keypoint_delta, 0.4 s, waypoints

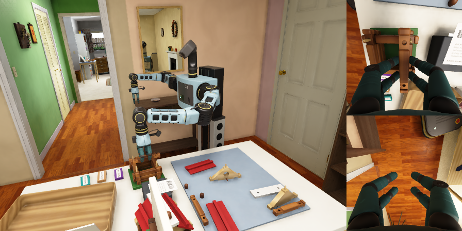R -361 515 1753, 0 100 0, 23 0 -97, 26, tips 18 -21 131, 19 21 131, -19 22 131, -19 -21 131. L -166 536 853, 0 100 1, 35 1 -94, 13, tips 19 14 130, 19 -15 131, -19 -15 130, -19 14 130. Base. Camera 674, -2 36 93, 100 5 0

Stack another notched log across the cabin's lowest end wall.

R500500500t500501500i500500500m500499500r500500500 L505520486494500513504500489t500472483i500545463m500543466r500457467 B500500500
